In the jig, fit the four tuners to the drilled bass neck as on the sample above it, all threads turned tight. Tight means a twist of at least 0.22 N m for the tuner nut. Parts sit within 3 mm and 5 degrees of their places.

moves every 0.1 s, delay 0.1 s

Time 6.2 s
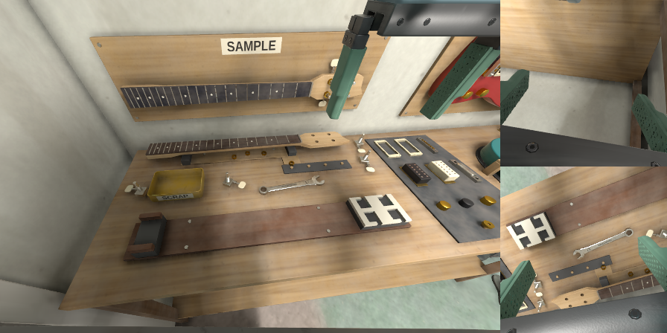C546 R541528300500600501400500501110e605510280 L452678237517582555402508518110e428587147

hold
B500499500
B500496501
B499493502
B499489502
B499485503
B498481504
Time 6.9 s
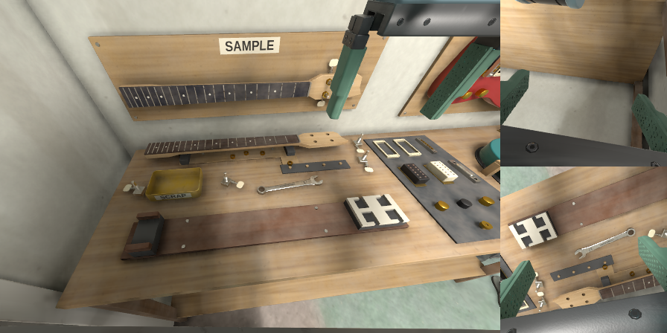C546 R541528300500600501400500501110e607510280 L452678237517582555402508518110e429587147

B498478504
B498476505
B498473506
B498470506
B497468506
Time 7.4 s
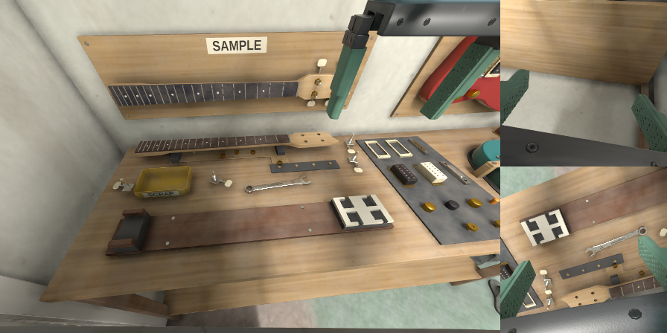C546 R541528300500600501400500501110e607510280 L452678237517582555402508518110e430587147

B497466507
B497465507
B497463508
B497462508
B497461508
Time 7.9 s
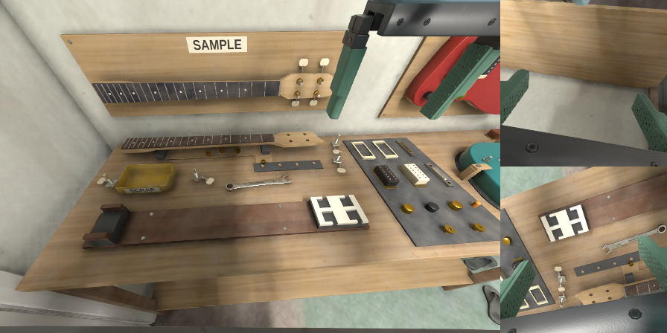C546 R541528300500600501400500501110e608510280 L452678237517582555402508518110e431587146

B497461508
B497462508
B497463507
B497463507
B497465507
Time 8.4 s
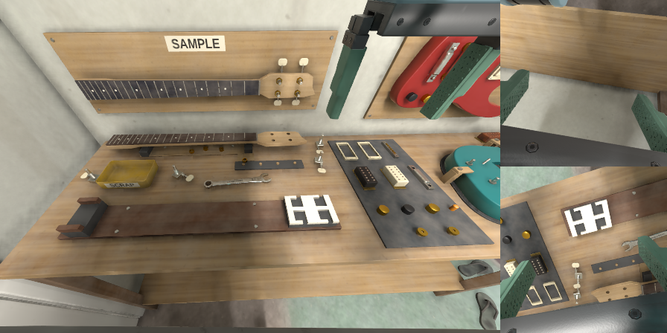C546 R541528300500600501400500501110e607510280 L452678237517582555402508518110e430587146

B497466507
B497468507
B497470507
B498472506
B498475505
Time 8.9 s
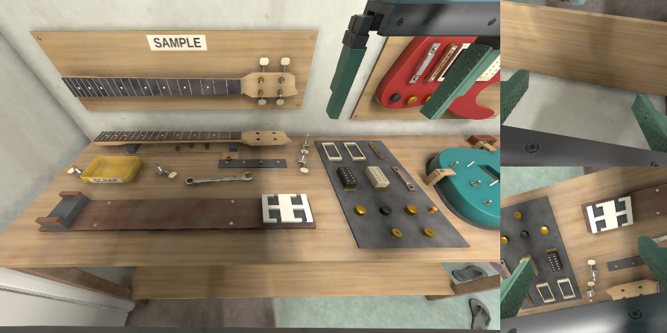C546 R541528300500600501400500501110e607510280 L452678237517582555402508518110e430587147

B498478504
B498481504
B499485503
B499488502
B499492502
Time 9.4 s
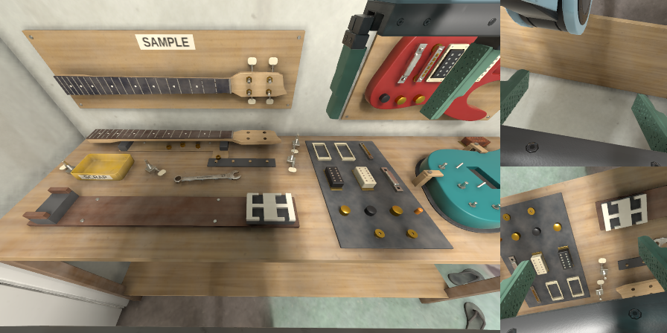C546 R541528300500600501400500501110e606510280 L452678237516582555402508518110e428587147

B500496501
hold
hold
hold
hold
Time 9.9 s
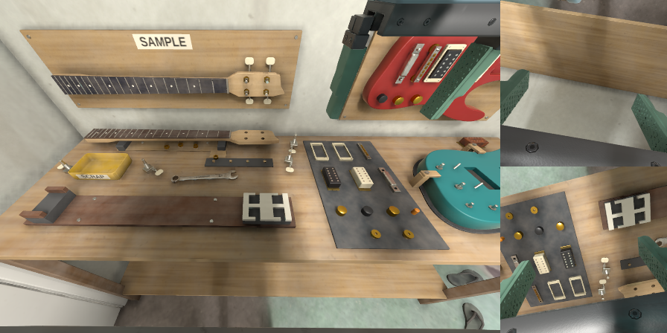C546 R541528300500600501400500501110e606510280 L452678237517582555402508518110e428587147

R507506503500502500500e507498494 L494492503504500500497
R514513508500505500500e515498488 L487481507508500501490
R524522514500510500500e522502484 L477468511514500502500
R532530519500513500500e526510484 L470457515520500502492
R538535523500515500500 L465450517523500502500
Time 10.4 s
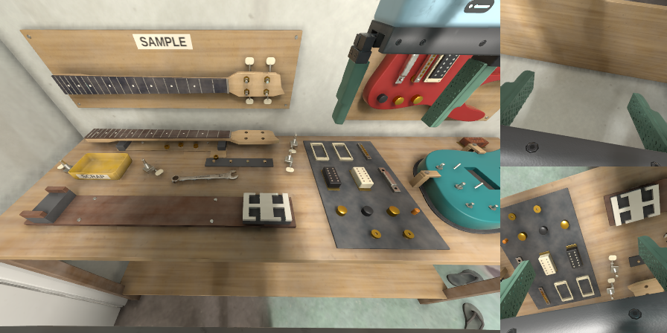C546 R548535304500600500401500512110e614511274 L444668241515572567402503519093e422579144

R541538524500516500500 L463446518524500502492
R541538524500516500500 L462446518524499501500
R542538524500517500500 L462445519524498500496
R540537523500516500500 L463446520523498499500
R540537523500516499500e514515488 L462446521522497498500
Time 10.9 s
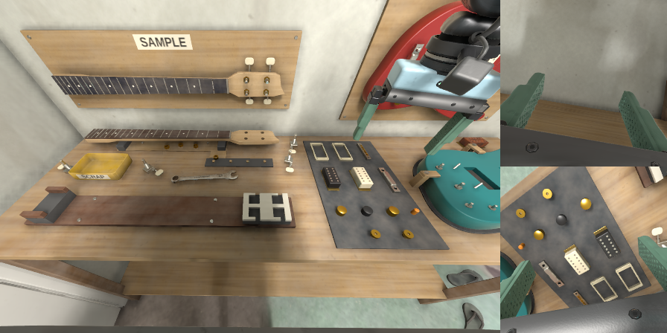C546 R568554316500600500408500538110e624522269 L426642249513541590402495517080e414569142

R535532521501514499500e510512491 L462447523521497496500
R528526517501511500500 L463448524519498495500
R520519512500508500500 L463448525519498493500
R513512508500505500500 L463449525518498492500
R506506504 L463450527516499492500
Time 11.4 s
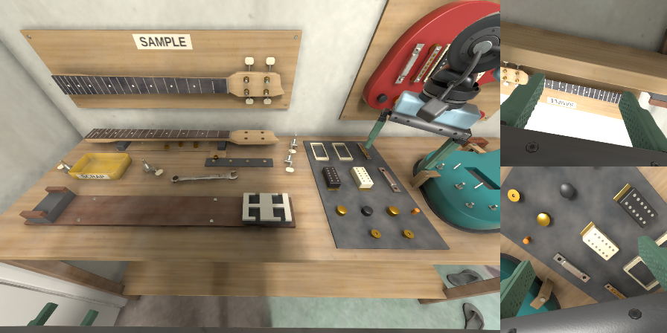C546 R586570326500600499420500560110e629530265 L404610263511501599401499511080e403568145

L465453530513499492500
L467456535509498492500
L469461538504497492500
L470465543499496493500
L472469547495495493500
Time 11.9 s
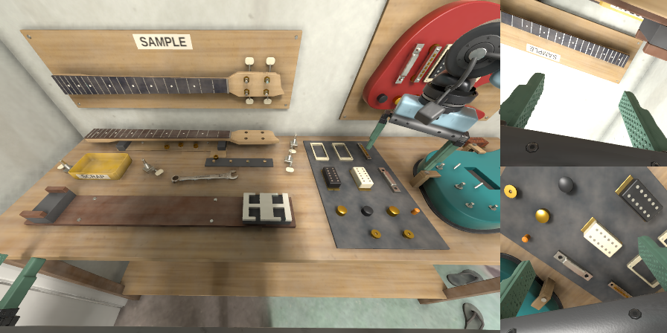C546 R586571327500600500420500560110e629530265 L388588280508483598401510510080e394574153

L474473550491494492500
L475475552489493492500
L476476554489493492500
L479477554488492491500
R500500500 L489482550486492489500
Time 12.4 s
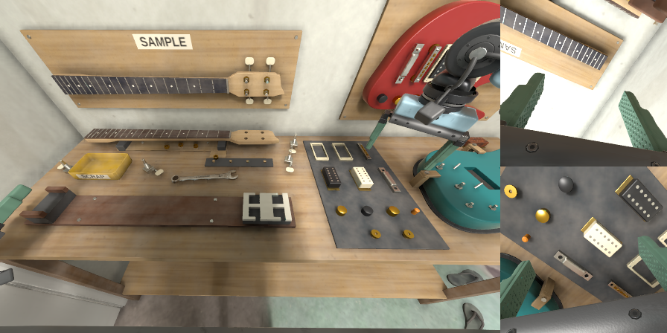C546 R586571327500600500420500560110e629530265 L374572307497497600403525498080e379587177

L503488545485492486500e477505570
R501500500500501500500 L521496538483491483500e479496568
L538504530482492482500e479483564
L543509520484493483500e481476553
L541511512486493485500
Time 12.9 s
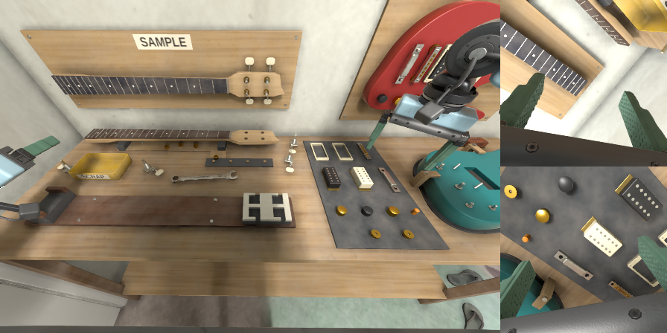C546 R587571327500600500421500561110e629530265 L380568330486528595415546474080e367588213

L540512508487494486500
L537513508486495488500
L533514509485496490500e508494547
L531513509484496490500e515500547
L531515509481496491500e524505551
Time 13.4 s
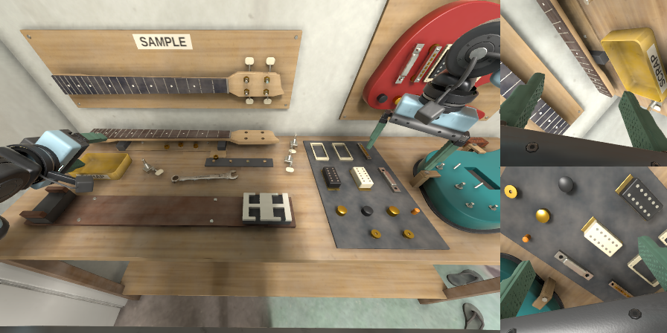C546 R587571327500600500421500561110e629530265 L401574336486555582432555451080e365581239

L530517511476496492500
L526518512473498493500e526491552
R500500500 L519517511472501495500e516477542
L512516509471503496500e511470535
L510514508472503496500e512468532
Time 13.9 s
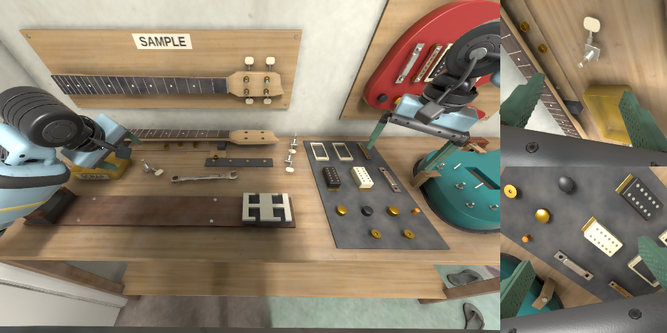C546 R587571327500600500421500561110e629530265 L415583341491587549442535427080e378578266

L510513508474502496500e514471528
L509511508477502496500e515474525
L506508506483502497500e512481518
L504505504489501498500e509488511
L502503502494500499500
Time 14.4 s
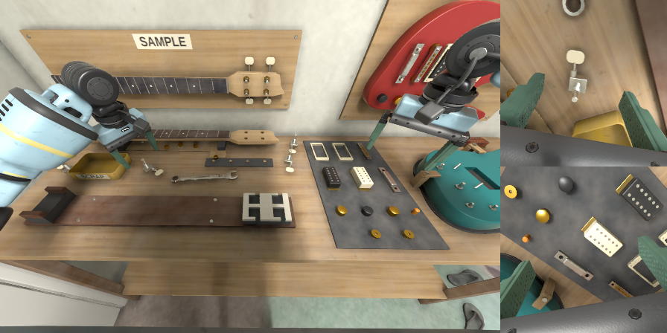C546 R587571327500600500421500561110e629530265 L420590345499600505439503420080e385563280

hold
hold
hold
L496506503501500500486e496497498
L492513507500500500460e494494497
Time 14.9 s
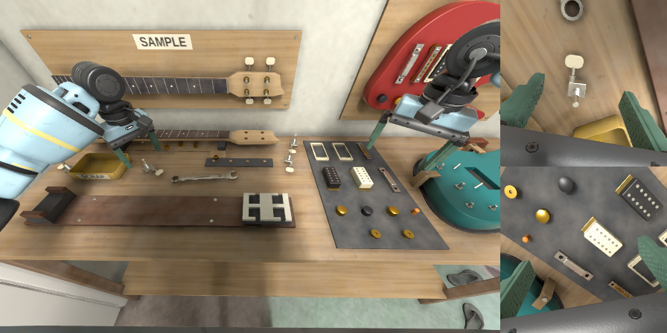C546 R587571327500600500421500561110e629530265 L420591346500600500439500420080e386562282

L487520511500500500461e494492497
L484525514500500500460e497497497
L486526511e500503499
L491524507500500500480
L496517504
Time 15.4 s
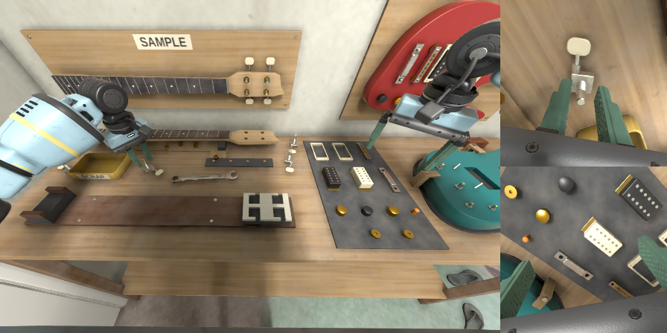C546 R587571327500600500421500561110e630530265 L414603351500600499439500420015e386561281

L499512502
L500507500501500500500
L500506500
hold
hold
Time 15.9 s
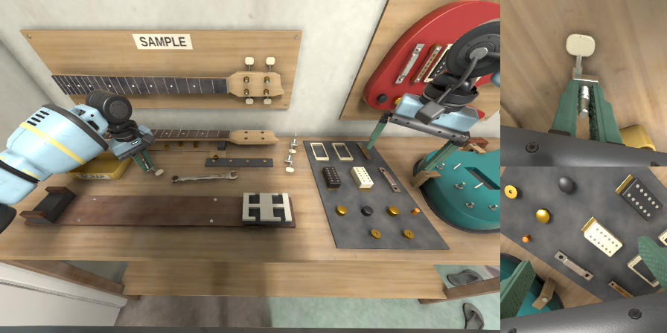C546 R587571327500600500421500561110e629530265 L413608352500600500439500420013e386563281

hold
L499503500500500500487
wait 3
L500503500
hold
hold
L500493500
L500481500
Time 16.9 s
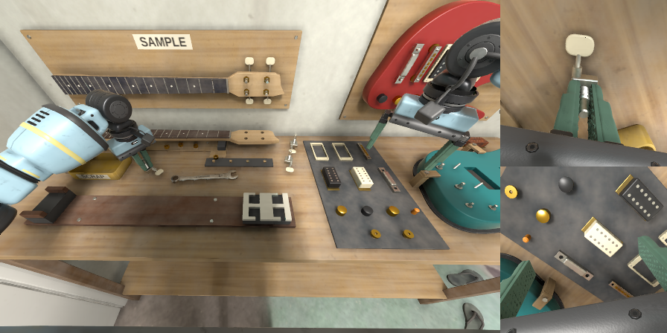C546 R587571327500600500421500561110e629530265 L413608352500600500439500420010e385563281

L502463499500501500500
L508455496500502500500e500479505
L521463491500506500500e500478505
L535476486500510500500e501479505
L548490480499513500500e505487506
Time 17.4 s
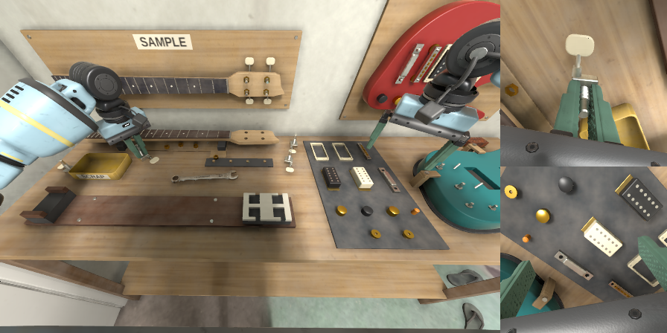C546 R587571327500600500421500561110e630530265 L417591350500600501436501423010e385555283

R500500500 L557496476500515500500e509492508
L560500475500516500500e513494510
L560500475499517499500e519497513
L560500475499517499500e523496515
L561501474500517500500e528492517
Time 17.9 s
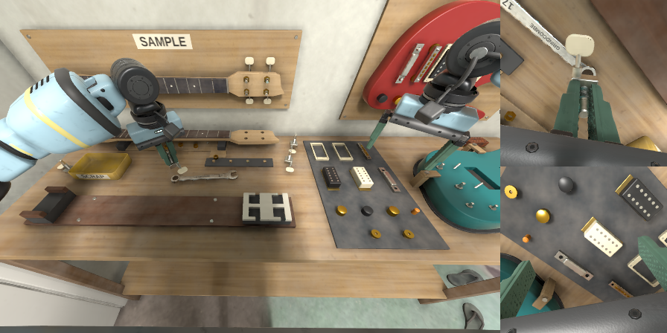C546 R587571327500600500421500561110e629530265 L450588337500600500415500447010e394549289

L561500474500516500500e532493517
L560499475500516500500e537497517
L560500475500516500500e541500516
L560500475500516499500e543501514
L560500475500517499500e547499512
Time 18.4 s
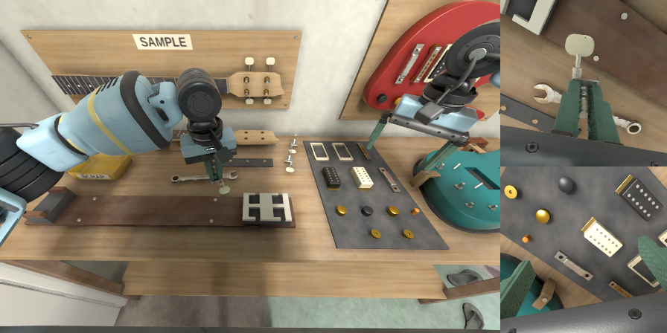C546 R587571327500600500421500561110e630530265 L480588324499600500404500473010e410548297

L559500475499517500500e551497510
L555500477500515500500
L550501479500513499500
L539506484500511499500
L528513488500508500500
